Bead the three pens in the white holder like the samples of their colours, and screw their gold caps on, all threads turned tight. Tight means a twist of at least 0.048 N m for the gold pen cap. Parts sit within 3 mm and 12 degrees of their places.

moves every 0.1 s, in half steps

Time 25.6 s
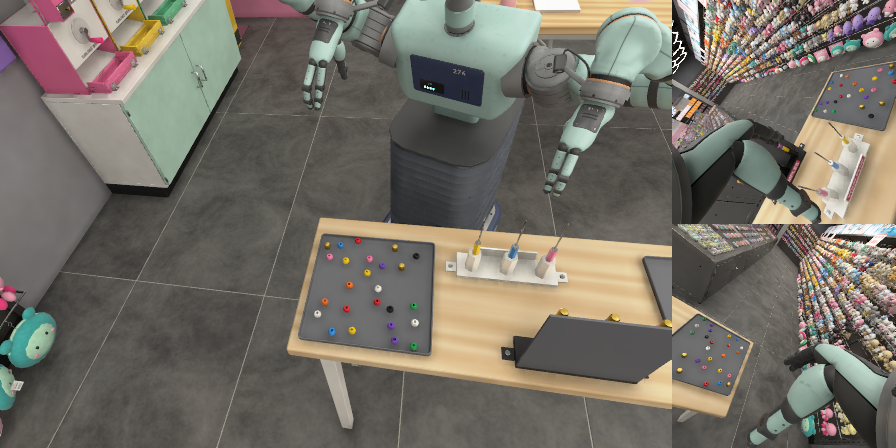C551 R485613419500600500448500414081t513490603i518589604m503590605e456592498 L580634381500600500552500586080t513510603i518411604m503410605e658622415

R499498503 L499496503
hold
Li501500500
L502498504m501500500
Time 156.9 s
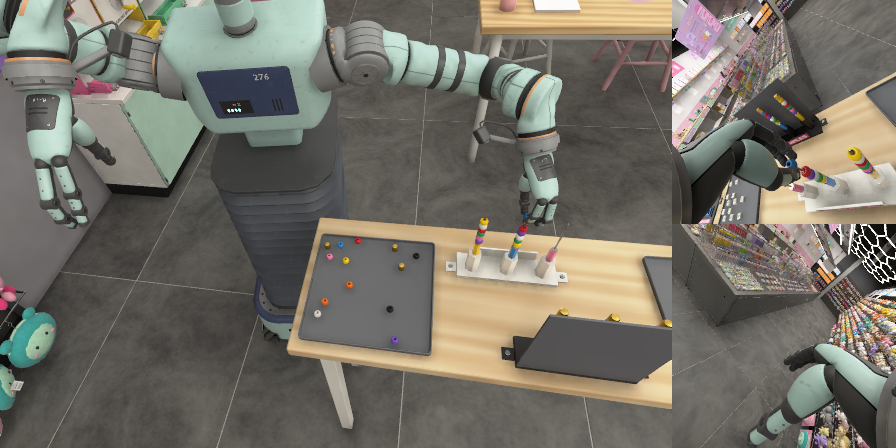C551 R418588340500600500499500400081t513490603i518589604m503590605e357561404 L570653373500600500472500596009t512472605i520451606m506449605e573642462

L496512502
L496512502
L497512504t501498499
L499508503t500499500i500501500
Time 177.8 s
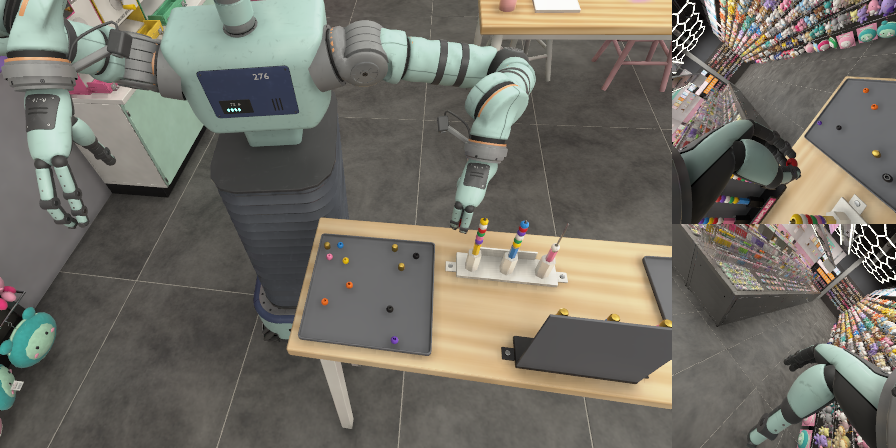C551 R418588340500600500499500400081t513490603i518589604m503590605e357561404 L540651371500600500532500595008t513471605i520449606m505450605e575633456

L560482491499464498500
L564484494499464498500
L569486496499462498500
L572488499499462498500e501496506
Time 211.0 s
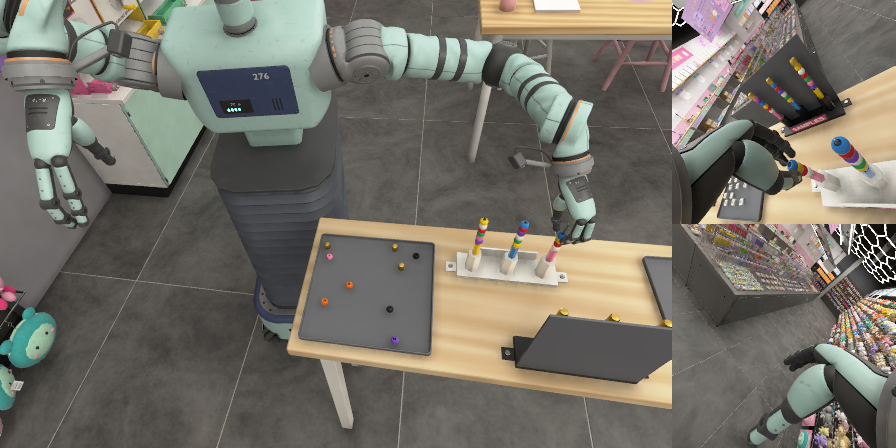C551 R418588340500600500499500400081t513490603i518589604m503590605e356561404 L587664371500600500463500593016t512476604i520447605m505448605e574635465

hold
L499482503m500499500
L498458501
L488436497
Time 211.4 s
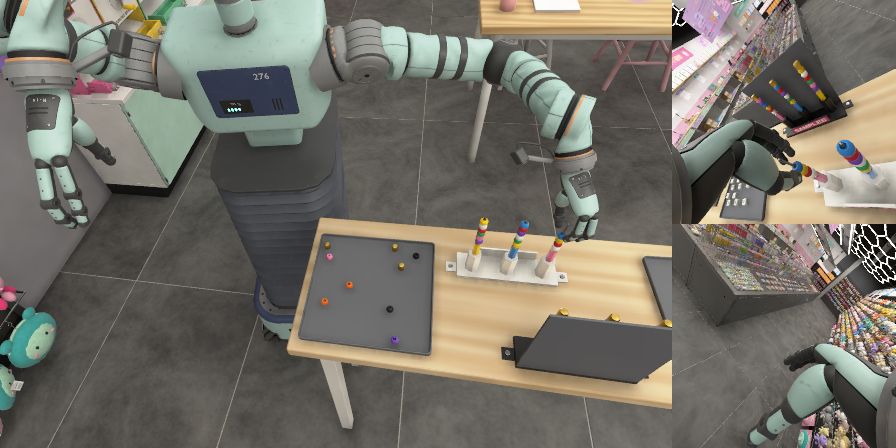C551 R418588340500600500499500400081t513490603i518589604m503590605e356561404 L587660371500600500463500593017t512476604i520446605m505446605e575633464

L469422490500504500500
L444440480500508500500
L420480467500512500500
L406514460500514500500
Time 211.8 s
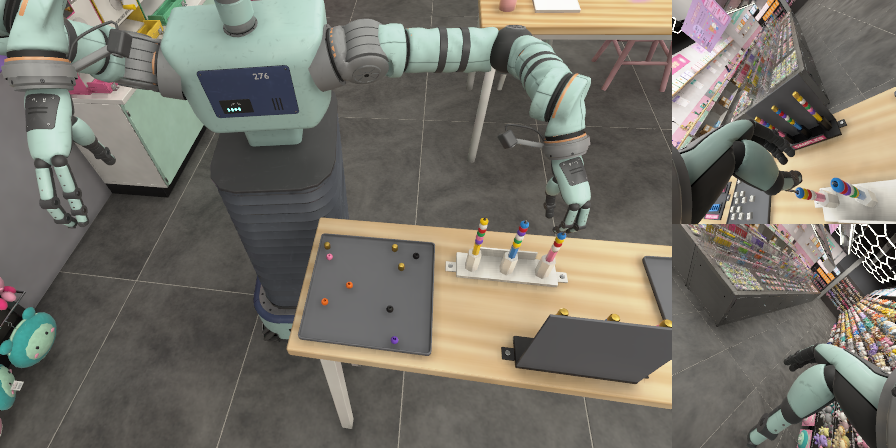C551 R418588340500600500499500400081t513490603i518589604m503590605e356561404 L579649367500600500467500594017t512476604i520446605m505446605e576624459

Re505500497 L403532459500516500500e501480460
L405538459498518501500
L406540460498518501500
Re501502497 L407542462498518501500e494492441
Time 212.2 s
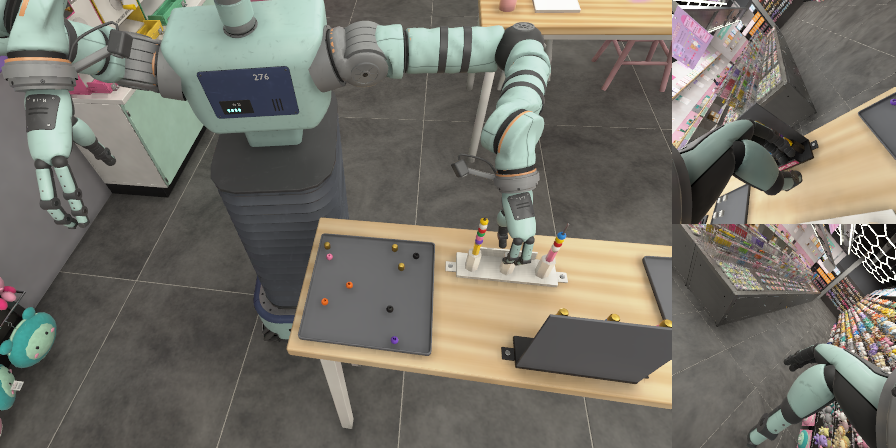C551 R418588340500600500499500400081t513490603i518589604m503590605e357561404 L558657358501600500479500598017t512476604i520446605m505446605e576617449

L408542464499518503500e492534437
L407544462499518503500
L406546460498520501500
L405546459498520501500
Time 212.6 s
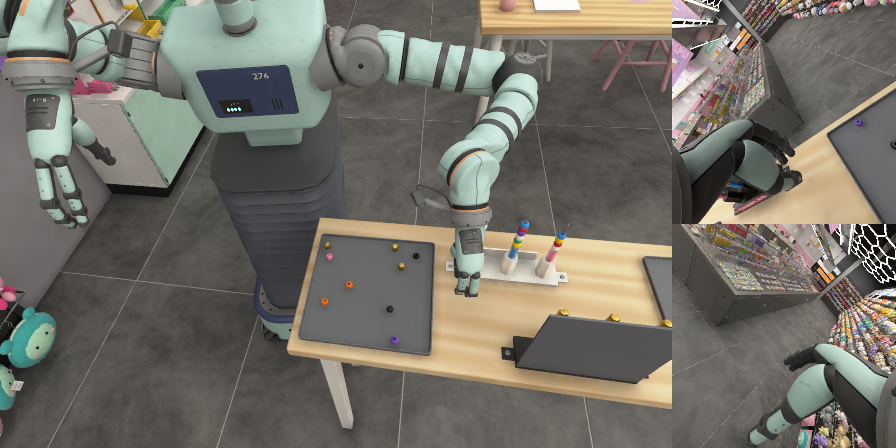C551 R418588340500600500499500400081t513490603i518589604m503590605e357561404 L536669348501600500494500600017t512476604i520446605m505446605e573628435

L403546459498518501500
L407550462498516501500
L413552466498514501500
L429548472500510500500
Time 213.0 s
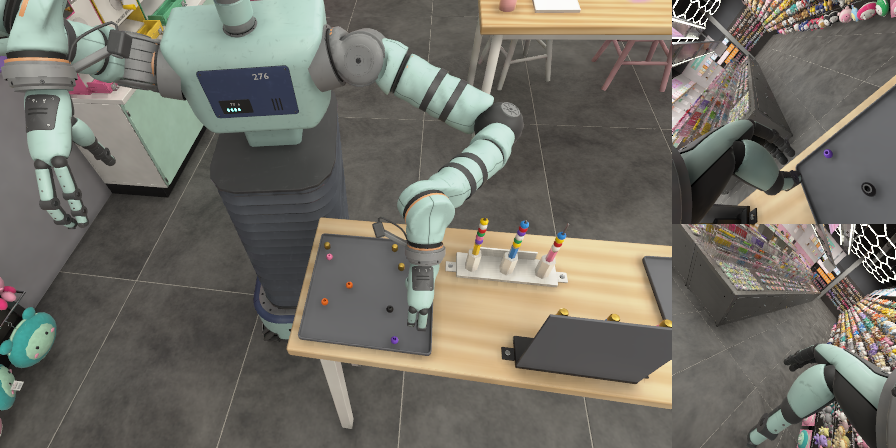C551 R418588340500600500499500400081t513490603i518589604m503590605e356561404 L516680339500600500506500600017t512476604i520446605m505446605e564643421

L451540481500506500500
L472526491498504501500
L488510499
hold
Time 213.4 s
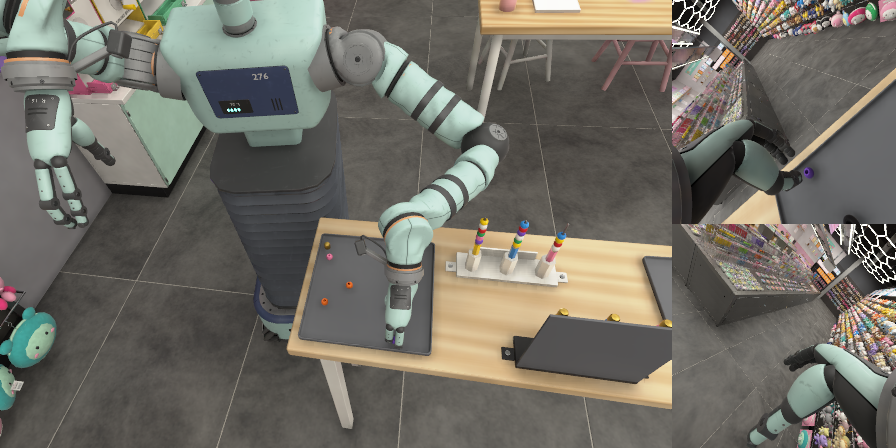C551 R418588340500600500499500400081t513490603i518589604m503590605e356561404 L509687336500600500509500600017t512476604i520446605m505446605e559649417

hold
hold
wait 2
L501498502
hold
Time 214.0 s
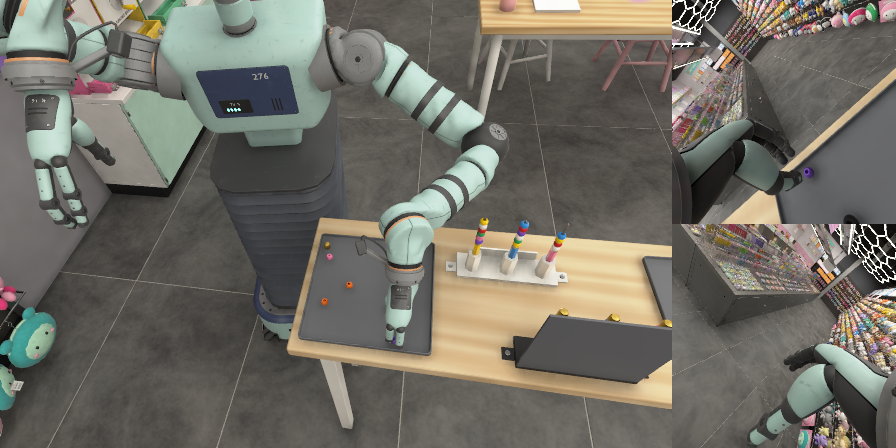C551 R418588340500600500499500400081t513490603i518589604m503590605e356561404 L510687336500600500509500600017t512476604i520446605m505446605e559649417

hold
hold
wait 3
L505512502
L511526504
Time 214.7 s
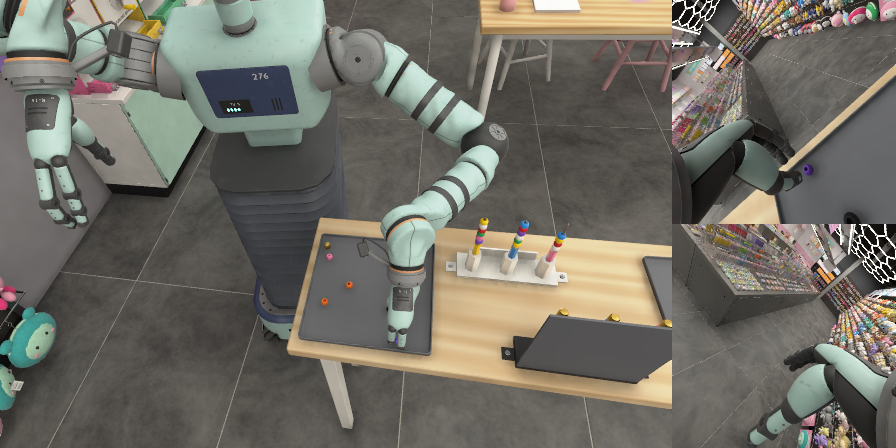C551 R418588340500600500499500400081t513490603i518589604m503590605e356561404 L511689336500600500509500600017t512476604i520446605m505446605e559650418

L506528504
L502524504
L499516503
L496508502
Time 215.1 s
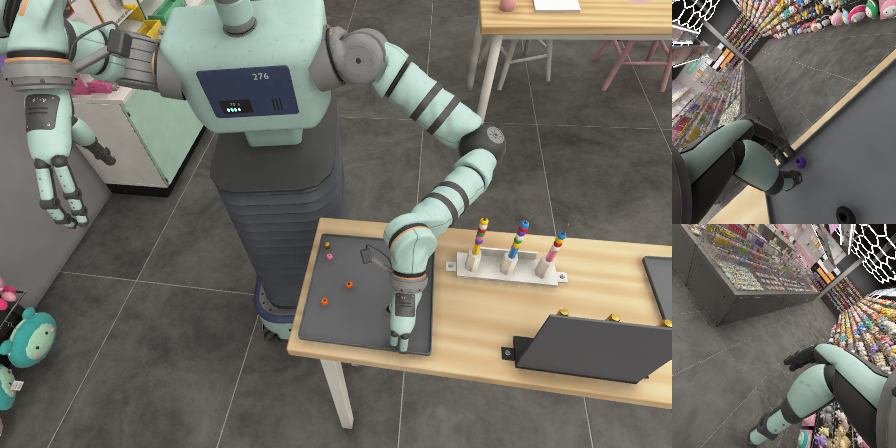C551 R418588340500600500499500400081t513490603i518589604m503590605e356561404 L511694337500600500509500600017t512476604i520446605m505446605e559652419

L498504505
L500504509
L500502509
L500500509
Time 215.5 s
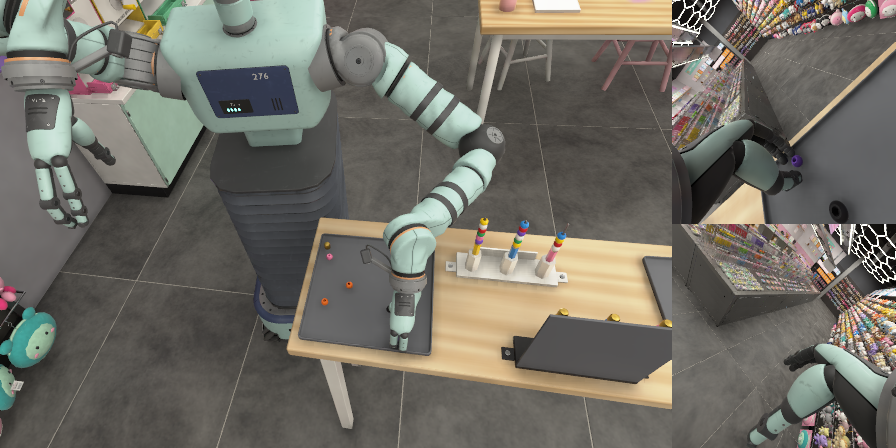C551 R418588340500600500499500400081t513490603i518589604m503590605e356561404 L511696338500600500509500600017t512476604i520446605m505446605e559653420

L500498509
L499496507
L498494505
L498490501
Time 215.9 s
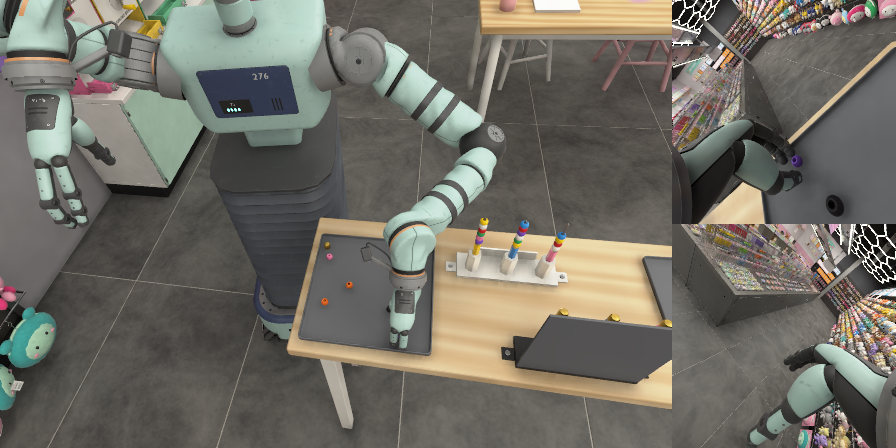C551 R418588340500600500499500400081t513490603i518589604m503590605e356561404 L512696339500600500509500600017t512476604i520446605m505446605e559653421

L498478501
L496464502
L491458500
L487460500
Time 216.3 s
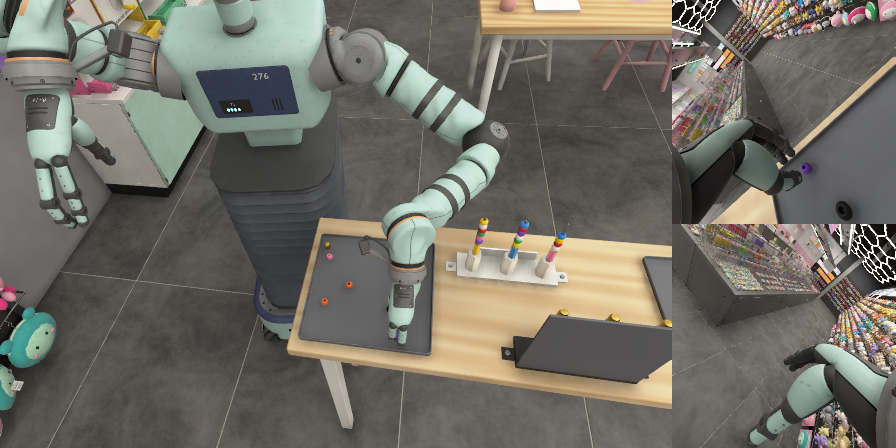C551 R418588340500600500499500400081t513490603i518589604m503590605e357561404 L510689338500600500509500600017t512476604i520446605m505446605e560650420

L489474501
hold
L499496503
hold
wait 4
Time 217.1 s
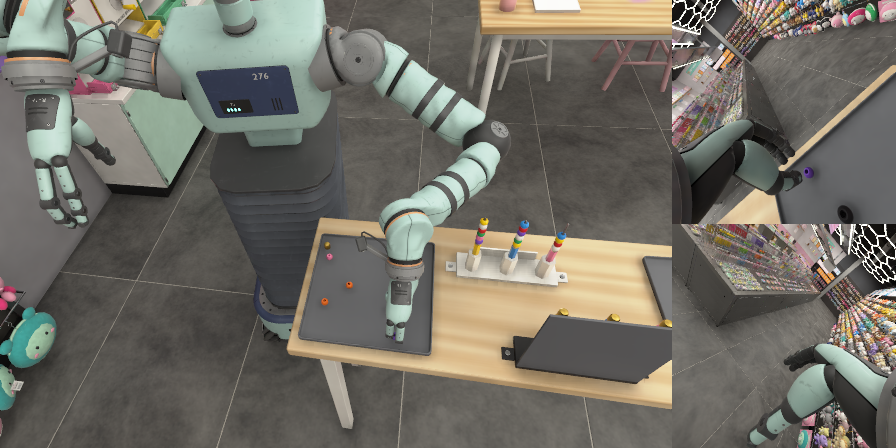C551 R418588340500600500499500400081t513490603i518589604m503590605e356561404 L510687338500600500509500600017t512476604i520446605m505446605e560649419

L499510503500490500500
L499522503500480500500
L499526503500478500500
L499524503500478500500
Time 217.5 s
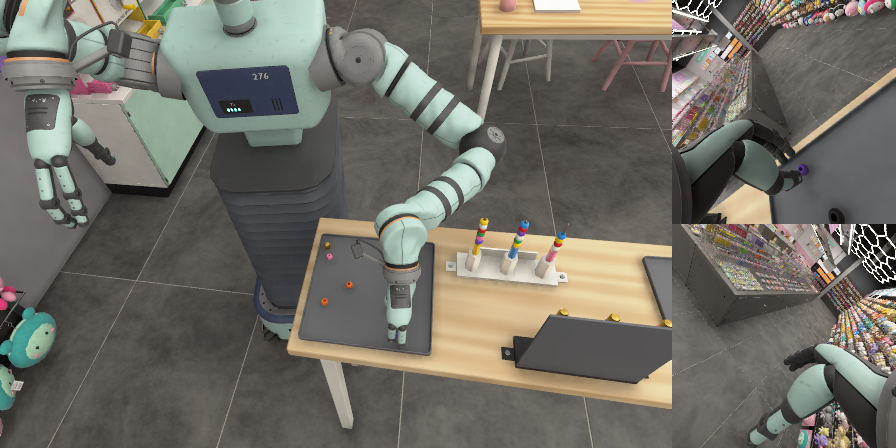C551 R418588340500600500499500400081t513490603i518589604m503590605e356561404 L510691339500600500497500600017t512476604i520446605m505446605e558652418

L498524501
L498522501t500498500i500503500m500503500
L499516503t500495500i500505500m500505500
L499510503i500506500
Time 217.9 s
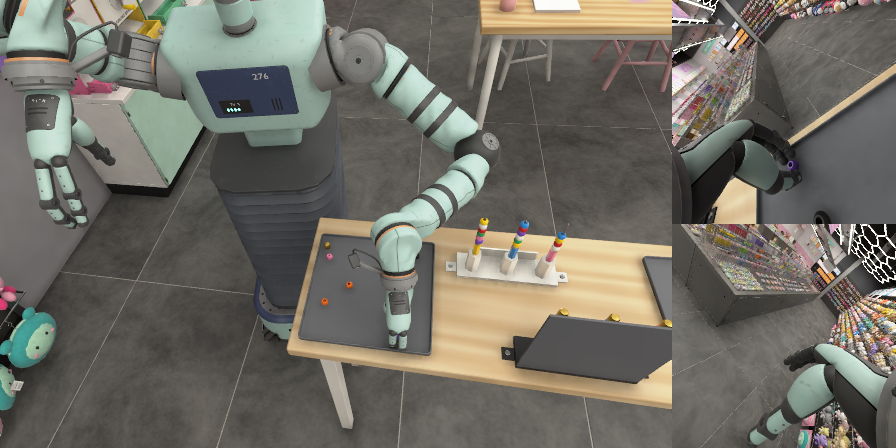C551 R418588340500600500499500400081t513490603i518589604m503590605e357561404 L510697339500600500492500600014t512474604i521448606m505448605e557655419

Lt500496500i499506500m500505500
L499500503500498500500t500501500i499506500m500505500
Lt500499499i499502499m500501499
hold
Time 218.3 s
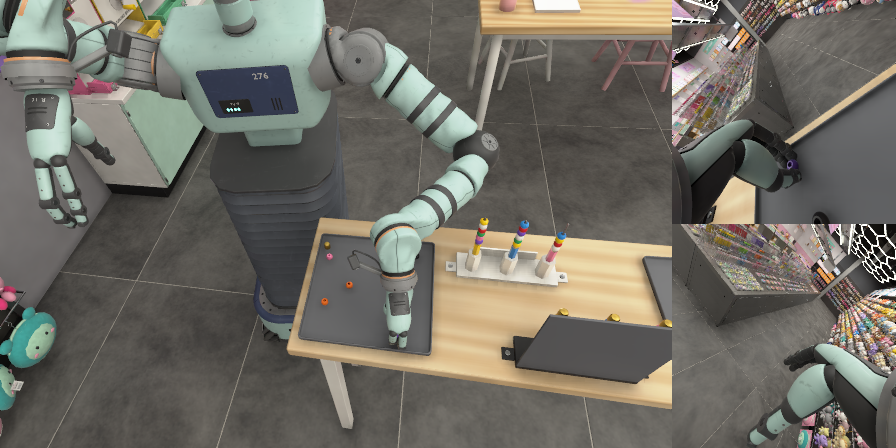C551 R418588340500600500499500400081t513490603i518589604m503590605e356561404 L510697338500600500491500600010t512474605i520451606m505452606e556656419

L499500503
L499494503m500499500
L500486504
L505470506
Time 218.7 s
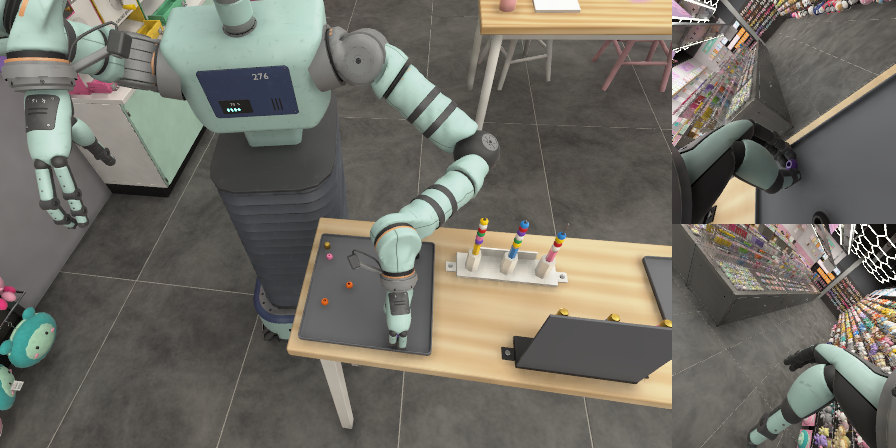C551 R418588340500600500499500400081t513490603i518589604m503590605e356561404 L510696339500600500491500600010t512473604i520451605m505450605e557655419

L515454508m500501500
L533438518500498500500
L552428526500494500500
L566428531500492500500
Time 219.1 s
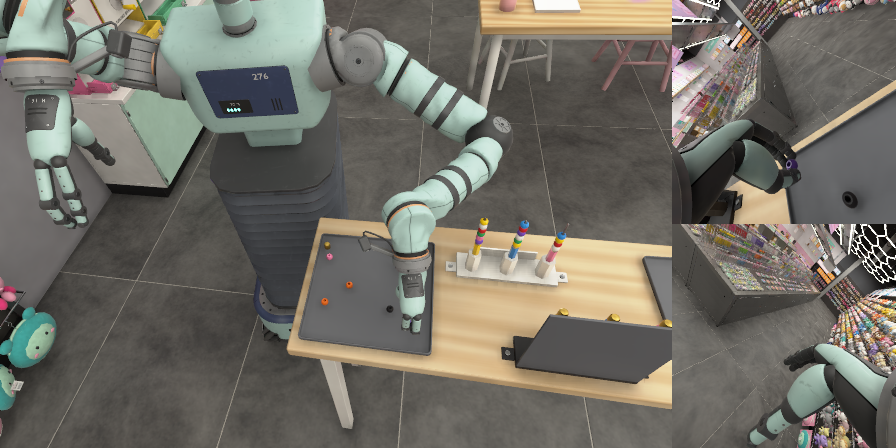C551 R418588340500600500499500400081t513490603i518589604m503590605e356561404 L517684342500600500489500599010t512473604i520451605m505451605e563647422

L573432532500492500500
L575434533502490499500e537440546
L579438536502490499500e534434553
L579440536500490500500e529426557
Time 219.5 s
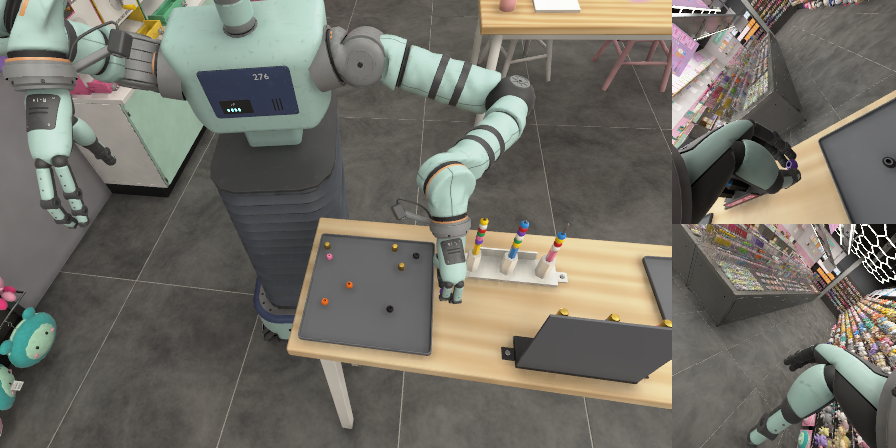C551 R418588340500600500499500400081t513490603i518589604m503590605e357561404 L532672348500600500483500598010t512473604i520451605m505451605e572632434

L580440538499488498500e522422560
L580444538501488497500e515426559
L580446538502490499500e509450557
Re502498499 L582448537500490500500e505490553
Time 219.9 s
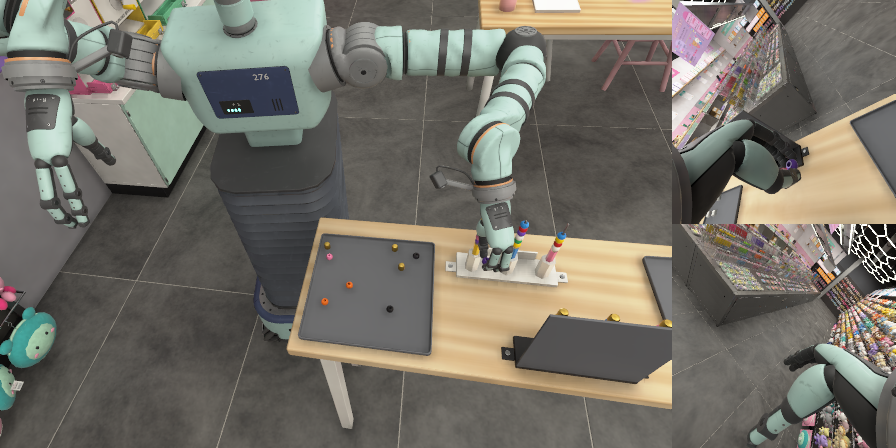C551 R418588340500600500499500400081t513490603i518589604m503590605e356561404 L552658356500600500474500597010t512473604i520451605m505451605e576617448

L585450539500488500500e504516547
L588456540502488499500e502532541
L589460540501490497500e500530538
L588470540501492497500
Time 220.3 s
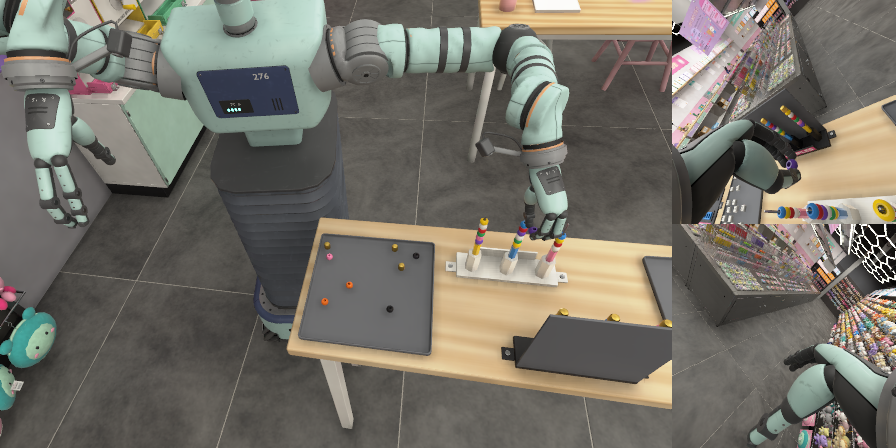C551 R418588340500600500499500400081t513490603i518589604m503590605e357561404 L571649364499600499467500594010t512473604i520451605m505451605e576623458

L583482540502492499500
L566494533
L546504522
L524502513
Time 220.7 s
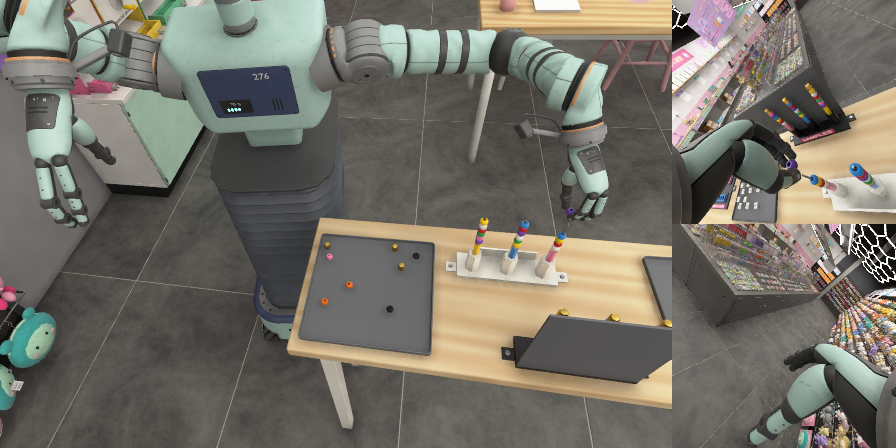C551 R418588341500600500499500400081t513490603i518589604m503590605e357561404 L586647370499600500464500593010t512473604i520451605m505451605e576627462

L507500506
L499498503499498498500
hold
hold
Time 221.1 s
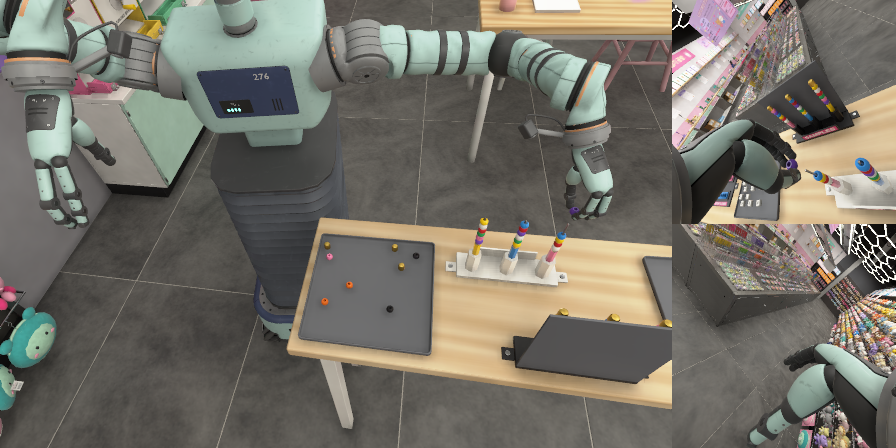C551 R418588340500600500499500400081t513490603i518589604m503590605e357561404 L587648371500600500463500593010t512473604i520451605m505451605e576628463

hold
hold
L496496502
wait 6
L498512501
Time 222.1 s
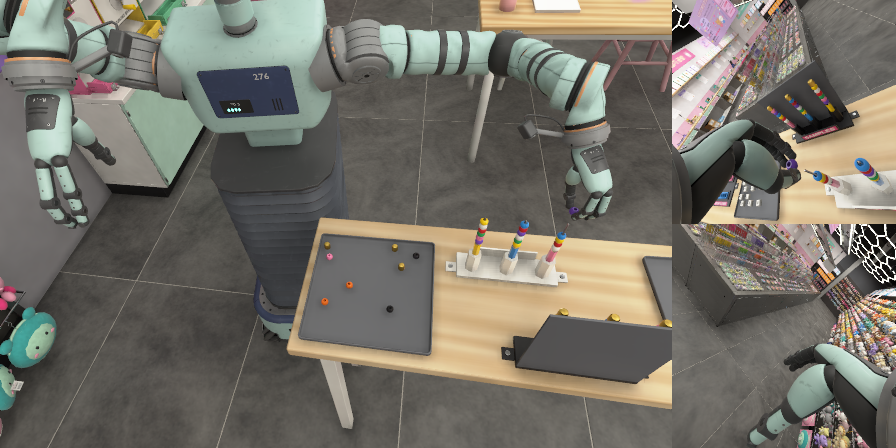C551 R418588340500600500499500400081t513490603i518589604m503590605e357561404 L587648371500600500463500593010t512473604i520451605m505451605e576628463

L498528501
L498526501
L498518501
L498512501
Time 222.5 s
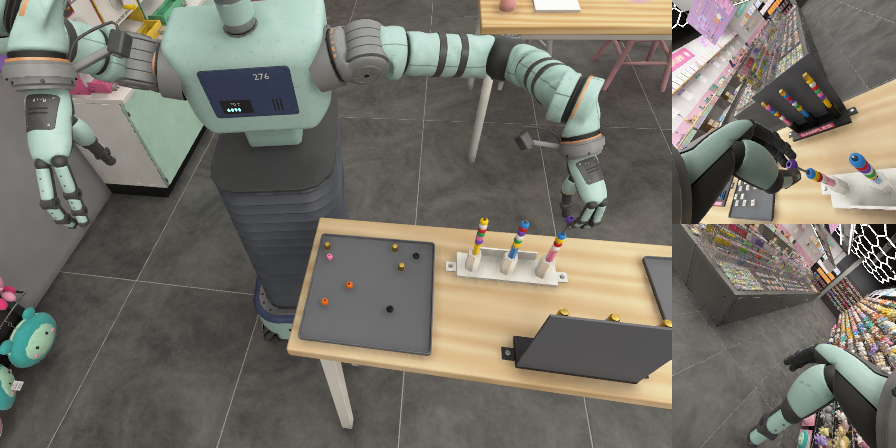C551 R418588340500600500499500400081t513490603i518589604m503590605e357561404 L587654370500600500463500593010t512473604i520451605m505451605e575631463

L497514504
L497524504
L499532503t500499500i500501500
L499522503
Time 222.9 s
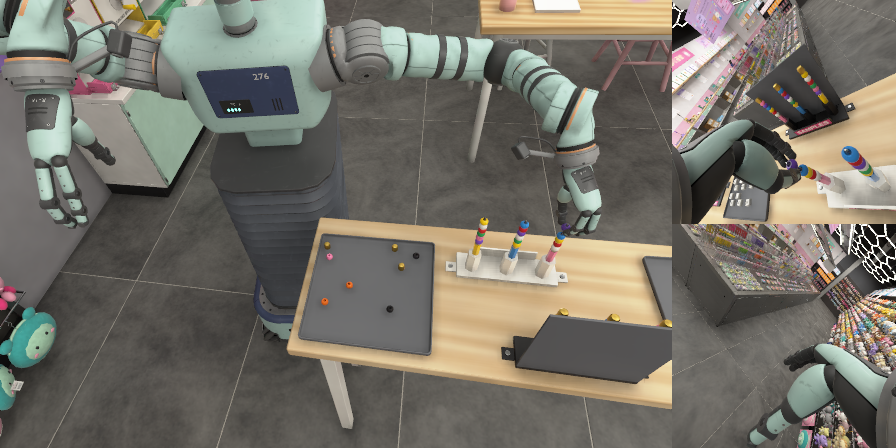C551 R418588340500600500499500400081t513490603i518589604m503590605e357561404 L587659371500600500463500593010t512473604i520451605m505451605e575634464

L499508503t500501500i500499500m500499500
L496500502t500501500i500498500m500498500
Lt500502500i500497500m500497500
Lt500502500
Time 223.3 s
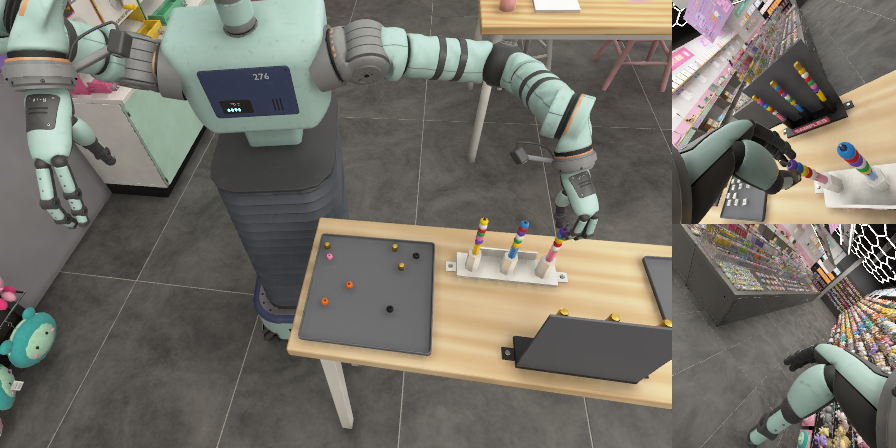C551 R418588340500600500499500400081t513490603i518589604m503590605e357561404 L587661371500600500463500593012t512474604i520450606m505449605e575635464

Li500496500m500497500
L499492503t501500500
L499472503i500498500m500498500
L492452502500502500500
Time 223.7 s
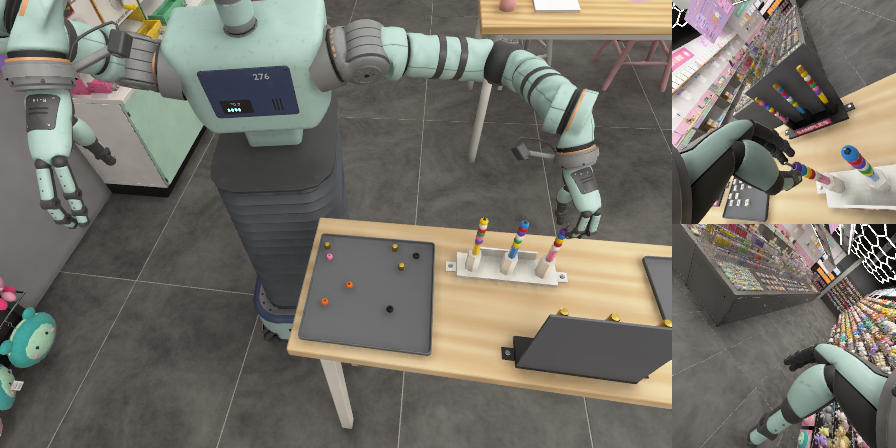C551 R418588340500600500499500400081t513490603i518589604m503590605e357561404 L587657371500600500463500593017t513475604i520445606m505446605e575633464

L466442494500508500500
L436444486500516500500
L412462482500522500500e505472478
L400482481500526500500e503480474
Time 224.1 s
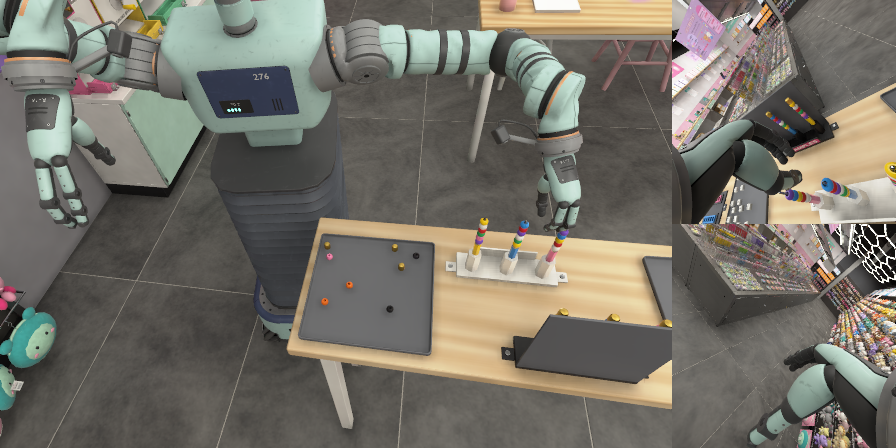C551 R418588340500600500499500400081t513490603i518589604m503590605e357561404 L572649367500600500476500597017t513475604i520445606m505446605e576626461

L397498484500528500500e501490475
L396506490500532500500
L396514496501534502500
L398522500499536503500
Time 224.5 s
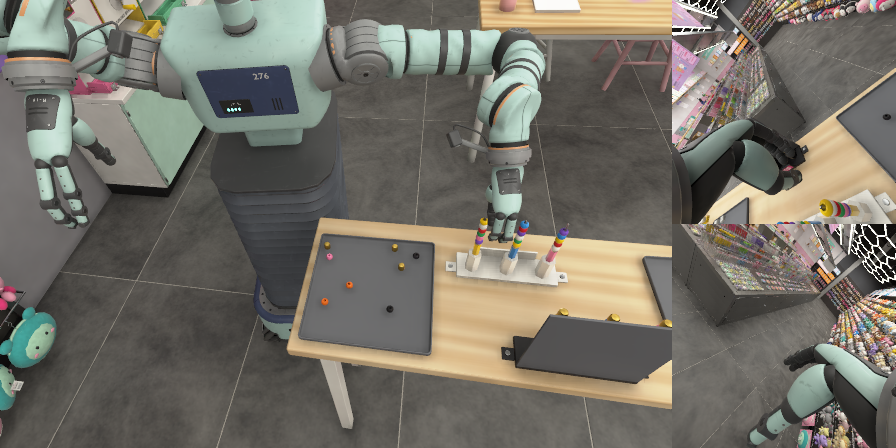C551 R418588340500600500499500400081t513490603i518589604m503590605e357561404 L550651365501600501499499600017t513475604i520445606m505446605e576624456

L402524502499538503500
L405526505499538503500
L409530510499536503500
L411532513500536500500e496516469
